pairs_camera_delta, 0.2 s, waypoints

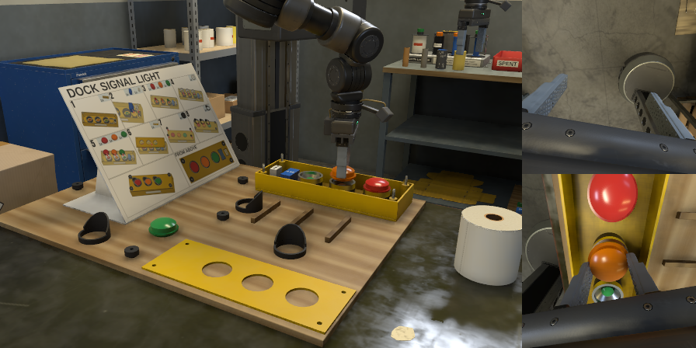R 183 -13 1117, 0 94 35, -27 34 -90, 48. L 653 -389 1562, 0 94 34, -75 23 -62, 110. Base. Camera 458, 0 -94 -34

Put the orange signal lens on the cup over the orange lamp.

R: position x=+0 y=+13 z=+5 rotation rx=+0.0 ry=-0.2 rz=-0.1 grip=-3 | L: position x=+0 y=+0 z=+0 | base forward=+0 left=+0 turn_left=+0.0
